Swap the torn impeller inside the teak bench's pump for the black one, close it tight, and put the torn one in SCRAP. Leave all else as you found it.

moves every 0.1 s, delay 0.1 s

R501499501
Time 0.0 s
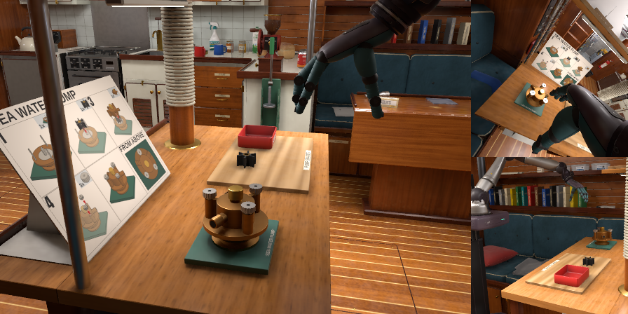C521 R539538401500600500404500528096t515488623i521606624m504606625r487607622l472604602e648459420

Rm500498500
Ri498500500m500481499r500489501l500498501
Ri496500500m500456485r500458494l502476507
Ri495500500m502446462r502437467l506446496
Rm502461457r503451448l507440468
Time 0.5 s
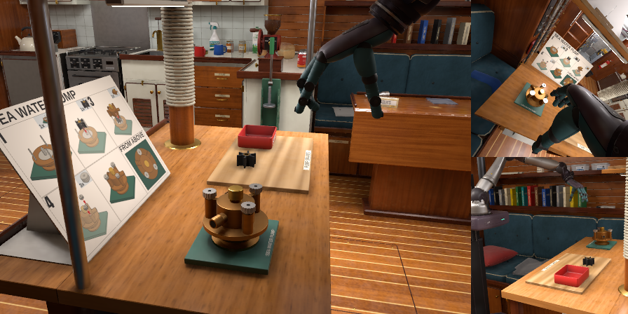C521 R539538401500600500404500528080t515488623i517606624m504560608r488560612l474575609e648459420

Ri498500500m502484470r502479458l505463455
R502499501l501490466
Rm500499494
Rm500500496r500500498l500502495
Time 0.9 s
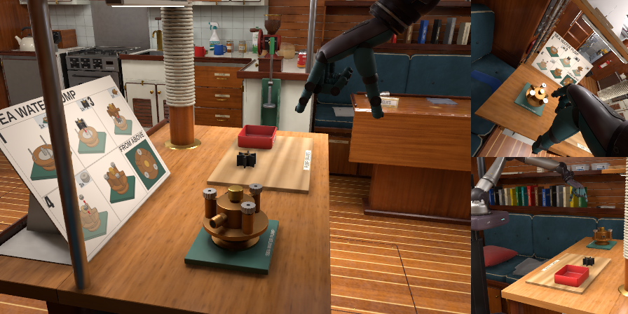C521 R539538401500600500404500528072t515488623i515605624m506544577r490539570l478538563e648459420

Rr500500498l500501497 B504502500
Rr500500498l501500498 B514506500
Rr500500498 B528513500
B541519500
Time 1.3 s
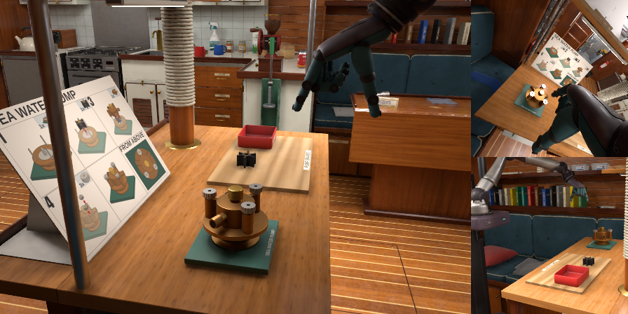C521 R535537400500600500404500528072t515488623i515606624m506544575r490539568l479539560e643459419

B550523500
Rr500501499 B555525499
B555525499
B551524500
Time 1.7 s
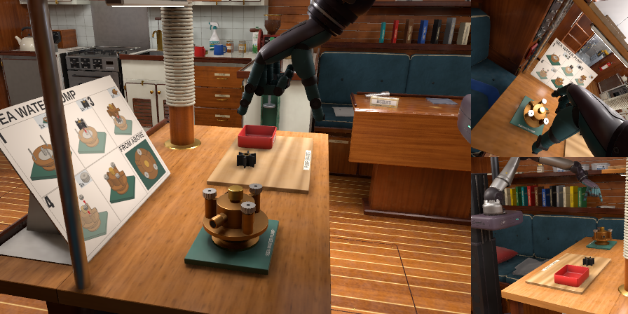C521 R510538397500600500404500528072t515488623i515606624m506544575r490540567l479539560e619459415

B543520500
B532515500
B519508500
hold
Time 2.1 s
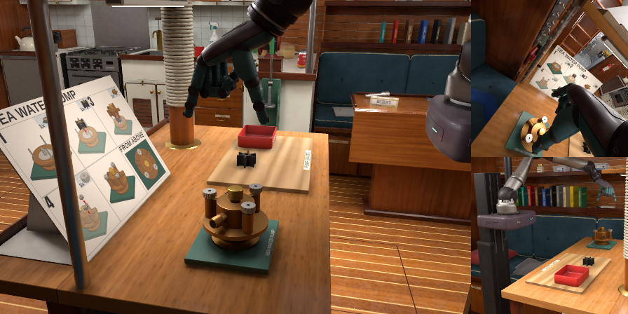C521 R494538394500600500404500528072t515488623i515606624m506544575r490540567l479539560e604459413

hold
hold
hold
hold
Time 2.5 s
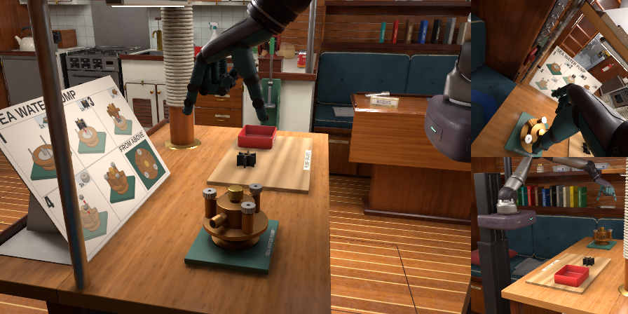C521 R495537395500600500404500528072t515488623i515606624m506544575r490540567l479539560e604459413

hold
hold
hold
R505502510500499500500t500505502i500495502r500500499
R507506520500498500500t500520504i500480504m500500497r500500497l500501498
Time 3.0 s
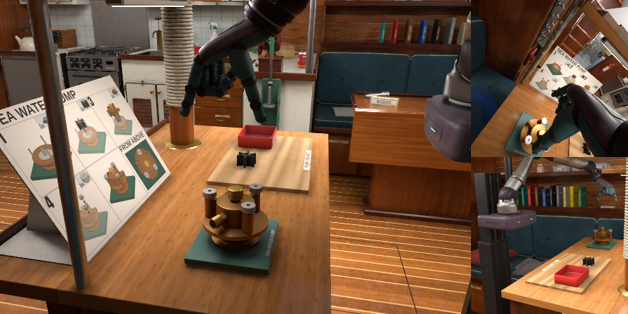C521 R494538395500600500404500528072t515488623i515605624m506544575r490540567l479539560e604459413

R510509527500498500500t500504501i500496501m500499500r500500499l500501500
R510509529500498500500t500514501i500490502m500500499r500500499l500500499
R511509528500497500500t500496498i500505498m500500501r500500501l500500501
R511509529t500508501i500490501m500500499r500501500l500500499
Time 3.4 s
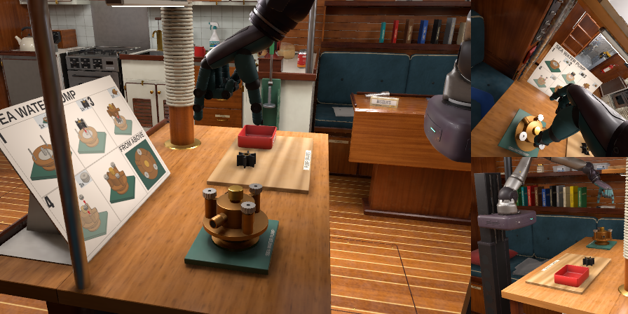C521 R497541404500600500403500525050t515503626i515592627m506544573r490540565l479539559e605455418

R511509529500497500500t500496499i500503498m500500501r500500501l500500501
R510509529t500511500i500491501m500500499r500500499l500500499
R510509528500497501500t501529498i501474499m500500497r500500497l500500498
R510509528500497501500t500499499i500500499m500500501r500500501l500500501
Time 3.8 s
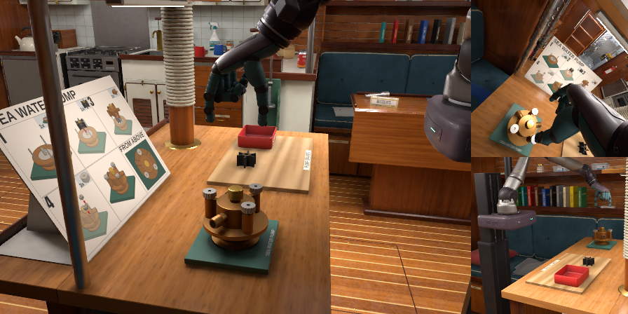C521 R500544413500600500403500523043t515508625i515587627m506544573r490540565l478539559e606452422

R511509529500497500500t500490499r500500502
R511509529500497500500t500492499i500507499m500500502l501500501
R510509528t500501499i500498499l501500500
R510508526500498500500t500501500i500498500
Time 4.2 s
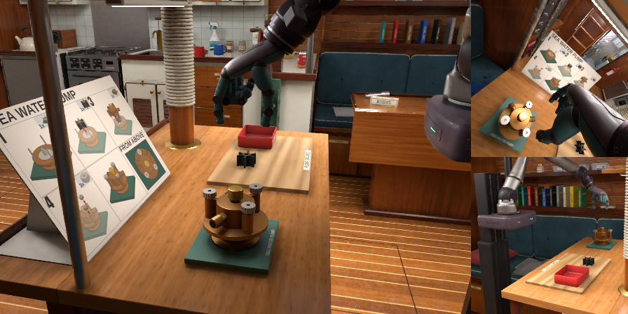C521 R504548422500600500402500519041t516509625i515585626m506543574r490540566l479539559e607449428

R507505518t499497500i499502500
R504502510i500503500
hold
Ri500501500
